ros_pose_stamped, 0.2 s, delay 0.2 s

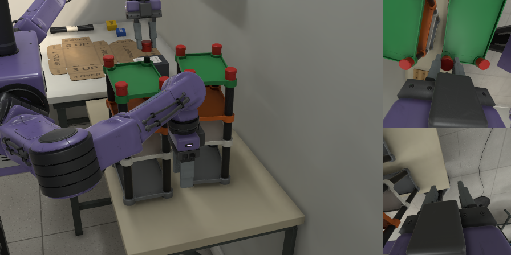R 401 -300 221, 0 0 -100, -5 -100 0, 52. L 424 112 398, -1 -25 -97, -100 5 -1, 30. Base. Camera 137 -1114 821, 29 83 -49, 95 -32 1
right_pose: {position: {x: 0.4010, y: -0.3003, z: 0.2210}, orientation: {x: -1.000, y: 0.024, z: 0.000, w: 0.000}}
right_gripper: {position: 0.0515}
left_pose: {position: {x: 0.4235, y: 0.1117, z: 0.3983}, orientation: {x: 0.684, y: -0.719, z: 0.090, w: 0.090}}
left_gripper: {position: 0.0304}
base: {forward: 0.0000, left: 0.0000, turn_left: 0.000}

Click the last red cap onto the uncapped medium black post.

left_pose: {position: {x: 0.4237, y: 0.1131, z: 0.3649}, orientation: {x: 0.683, y: -0.719, z: 0.089, w: 0.089}}
left_gripper: {position: 0.0000}
